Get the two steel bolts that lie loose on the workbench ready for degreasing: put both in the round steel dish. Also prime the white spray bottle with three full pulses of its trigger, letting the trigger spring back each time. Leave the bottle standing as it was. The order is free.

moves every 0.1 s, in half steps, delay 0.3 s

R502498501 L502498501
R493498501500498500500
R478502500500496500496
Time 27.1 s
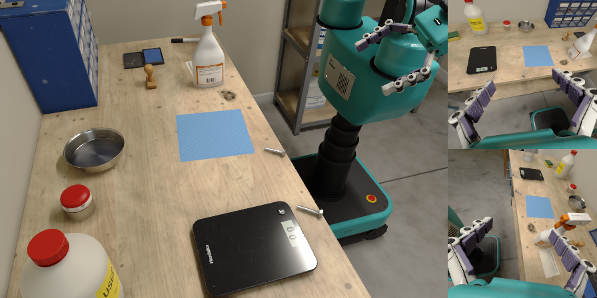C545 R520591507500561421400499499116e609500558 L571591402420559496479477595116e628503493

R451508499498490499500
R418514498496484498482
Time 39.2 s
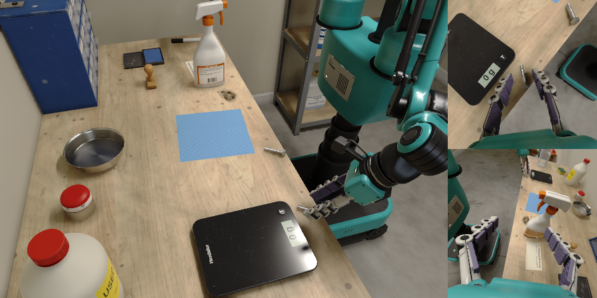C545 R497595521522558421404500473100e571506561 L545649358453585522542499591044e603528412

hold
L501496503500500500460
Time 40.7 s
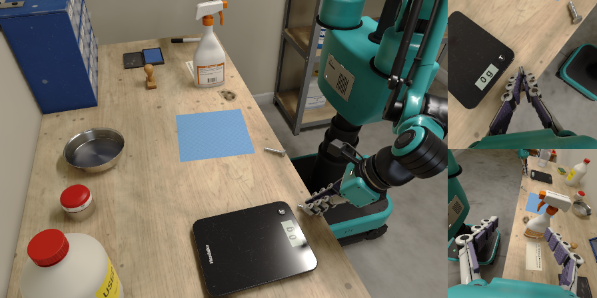C545 R497595521522557421404500473100e571506562 L545647358453585522542499591008e603527413

L385476543499488502500
L372482546498486504500
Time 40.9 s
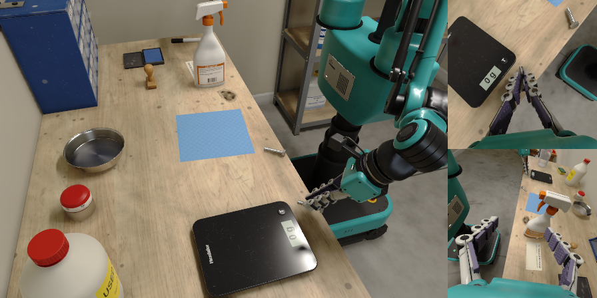C545 R497595521522557421404500473100e571506562 L543644359453585522541499591008e603525416

L369484549498486504500
L367484549500486504500
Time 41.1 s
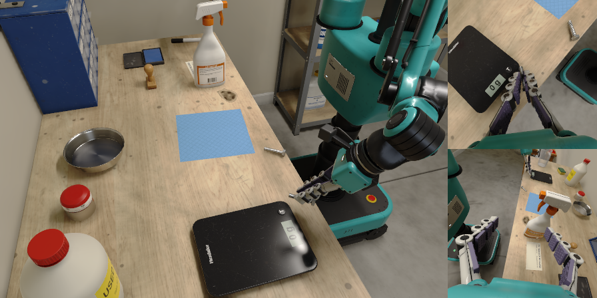C545 R497595521522557421404500473100e571506562 L535641362452585520538499593008e599524419

L366486550500486504500
L367486549500484504500
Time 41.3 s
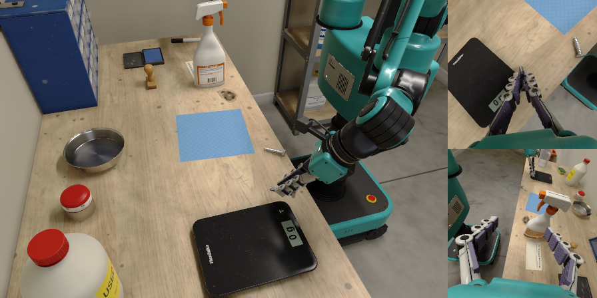C545 R497595521522558421404500473100e571506561 L524640366451585518534500594008e595523422

L367486549500484504500
L367486549498484504500
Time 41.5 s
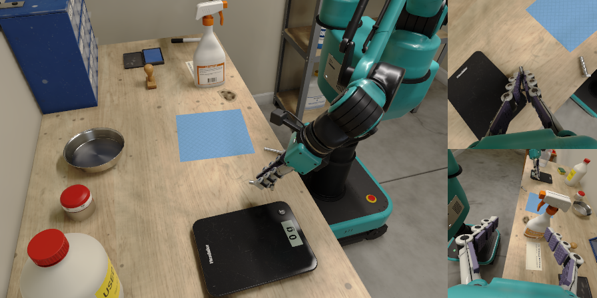C545 R497595521522558421404500473100e571506561 L512639370450585516530500595008e590524425

L366486550498486504500
L366486550498486504500
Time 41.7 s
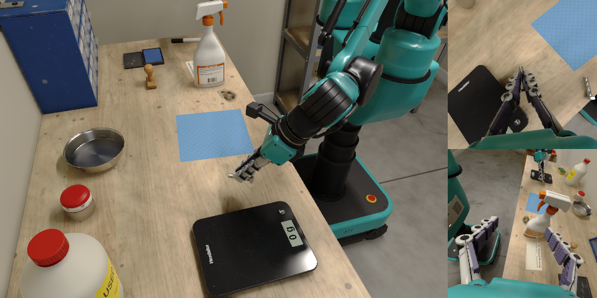C545 R497595521522558421404500473100e571506561 L501639374448585514526500597008e586525427

L367486549500486504500
L367486549500484504500
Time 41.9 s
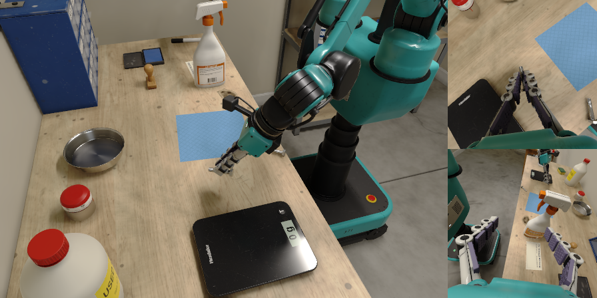C545 R497595521522558421404500473100e571506561 L489638378447584512522500598008e581526430

L367486549500484504500
L365486548498484504500
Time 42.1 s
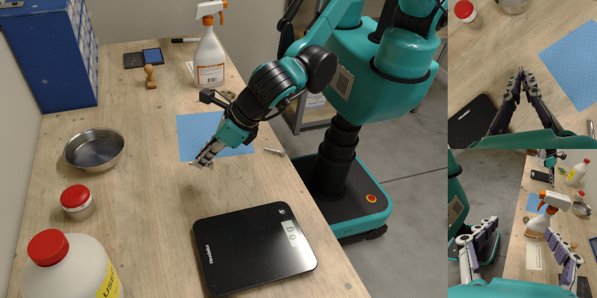C545 R497595521522558421404500473100e571506561 L478637382447584509518500598008e577528432

L365486548498486504500
L367486549498486504500
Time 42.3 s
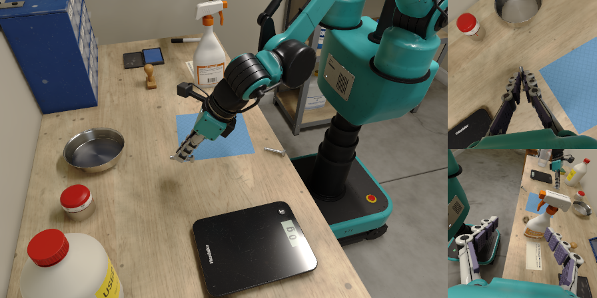C545 R497595521522557421404500473100e571506561 L463636387445584507512500599008e572531434

L367486549500486506500
L368486547500484506500
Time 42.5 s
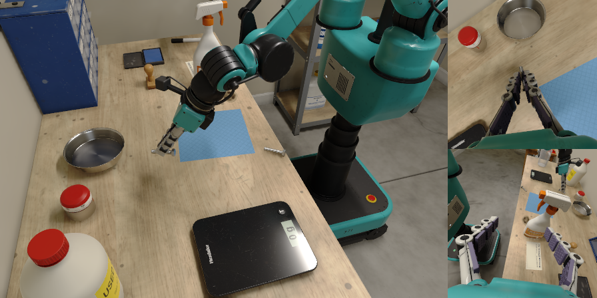C545 R497595521522557421404500473100e571506561 L452635392445583504508500600008e567535437

L372490546500484504500
L380496543498486504500
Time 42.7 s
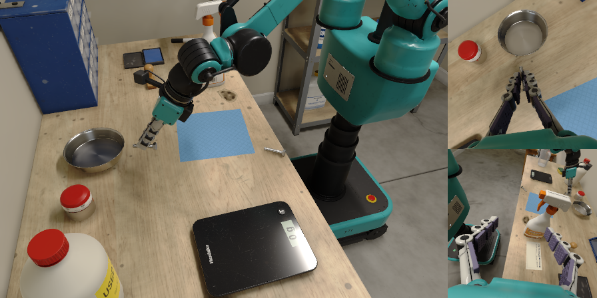C545 R497595521522557421404500473100e571506561 L443634395445583502505500600008e562539439

L405512536498490504500
L432532524498492504500
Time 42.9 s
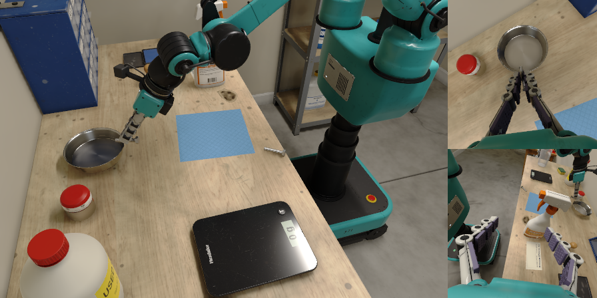C545 R497595521522557421404500473100e571506561 L429633400444583499499500600008e556546441

L464552513
L486564503
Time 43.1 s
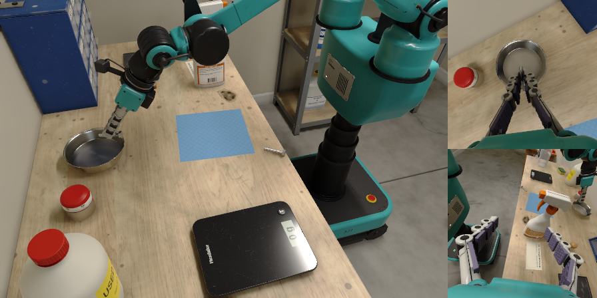C545 R497596521522557421404500473100e571506561 L419634403443582497496501600008e552553443

L497558501
L502542501500500500517
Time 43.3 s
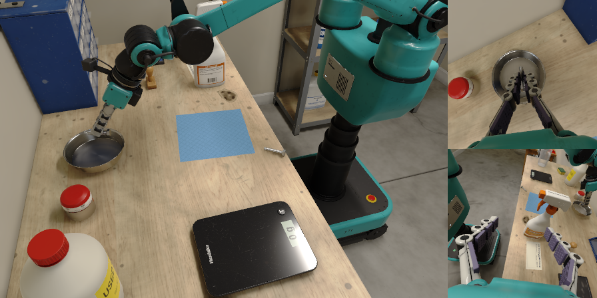C545 R497596521522557421404500473100e571506561 L415638405443582496494501600008e549559443

L504522502500500500500
hold
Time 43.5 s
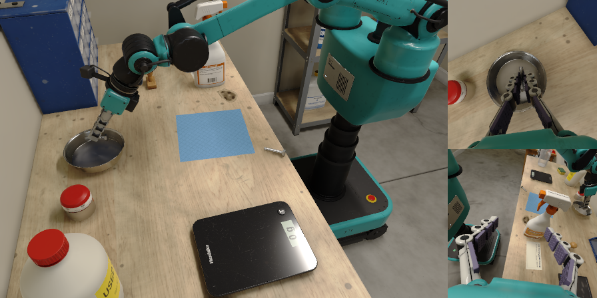C545 R497595521522557421404500473100e571506562 L415643405442582496494501600008e548563443

hold
hold
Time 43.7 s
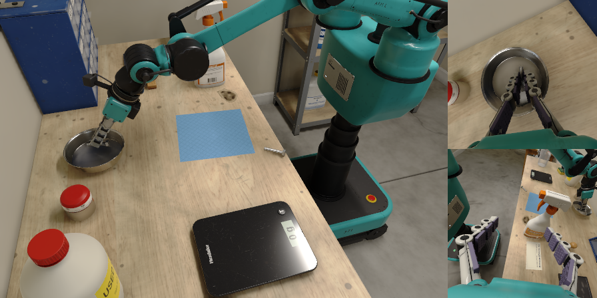C545 R497595521522557421404500473100e571506562 L414646405442582496494501600008e547564443

hold
hold
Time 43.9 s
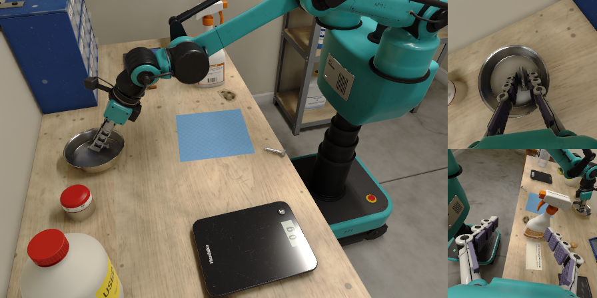C545 R497595521522557421404500473100e571506561 L415647405442581496494501600025e547564443

L503496499
L503496497
hold
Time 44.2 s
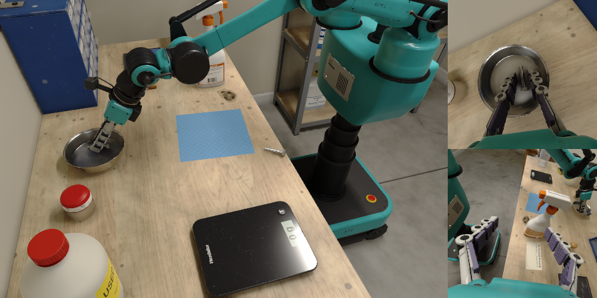C545 R497595521522557421404500473100e571506562 L415647405442582496494501600025e547564443

hold
hold
L502484501
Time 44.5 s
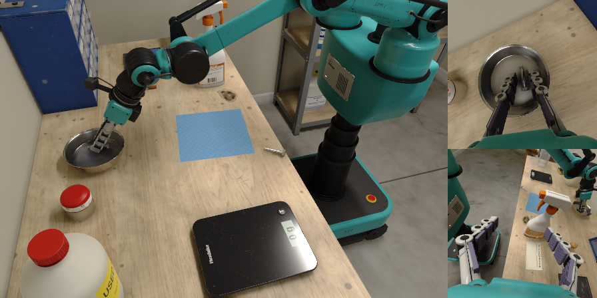C545 R497595521522557421404500473100e571506562 L415647405442582496494501600025e547564443

L502468501
L506444500
L517430501500502500500
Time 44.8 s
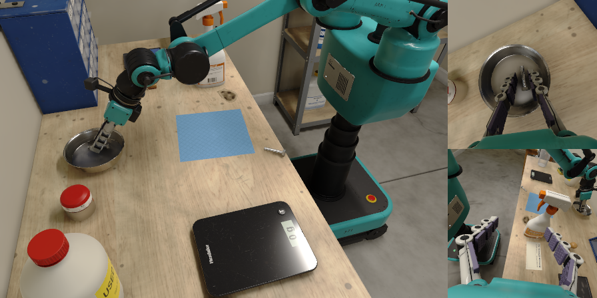C545 R497595521522557421404500473100e571506562 L415647405442582496494501600025e547564443

L546434500500504500500
L574448498500508500500
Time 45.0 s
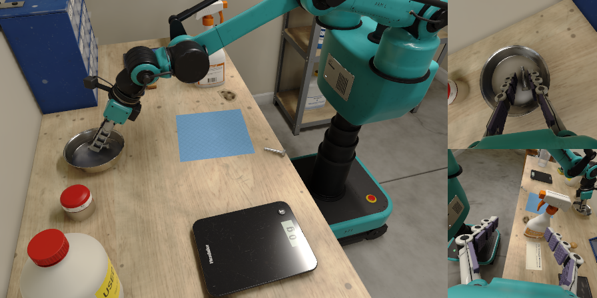C545 R497596521522557421404500473100e571506562 L415643405442582496494501600025e548562443

L607470499501510498500
L626486500501512498500
